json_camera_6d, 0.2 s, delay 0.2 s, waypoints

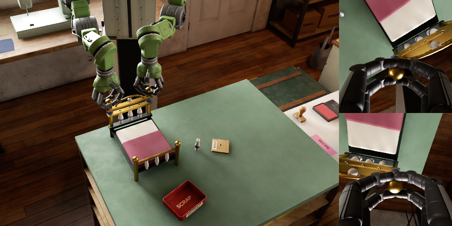R -234 -33 1385, -4 73 69, -77 42 -48, 0, tips 18 -9 130, 18 4 129, -18 5 130, -18 -7 130. L -81 -84 1445, -3 73 69, -100 -8 4, 0, tips 19 8 129, 18 -4 130, -18 -5 130, -18 8 130. Base. Camera 1117, 3 -73 -69
{"right": {"position": [-0.234, -0.033, 1.385], "rotation": [0.634, 0.547, -0.547, -0.772, 0.416, -0.480], "gripper": 0.000, "thumb": [0.018, -0.009, 0.130], "index": [0.018, 0.004, 0.129], "middle": [-0.018, 0.005, 0.130], "ring": [-0.018, -0.007, 0.130]}, "left": {"position": [-0.081, -0.084, 1.445], "rotation": [-0.085, 0.684, -0.725, -0.996, -0.082, 0.039], "gripper": 0.000, "thumb": [0.019, 0.008, 0.129], "index": [0.018, -0.004, 0.130], "middle": [-0.018, -0.005, 0.130], "ring": [-0.018, 0.008, 0.130]}, "base": [0.000, 0.000, 0.000]}

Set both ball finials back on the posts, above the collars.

{"right": {"position": [-0.234, -0.033, 1.385], "rotation": [-0.173, 0.676, -0.716, -0.985, -0.139, 0.106], "gripper": 0.000, "thumb": [0.018, -0.001, 0.125], "index": [0.018, -0.008, 0.121], "middle": [-0.018, -0.007, 0.122], "ring": [-0.018, 0.007, 0.122]}, "left": {"position": [-0.081, -0.083, 1.444], "rotation": [-0.810, 0.383, -0.443, -0.585, -0.571, 0.576], "gripper": 0.000, "thumb": [0.019, 0.001, 0.124], "index": [0.018, 0.010, 0.121], "middle": [-0.018, 0.008, 0.122], "ring": [-0.018, -0.007, 0.121]}, "base": [0.000, 0.001, 0.000]}
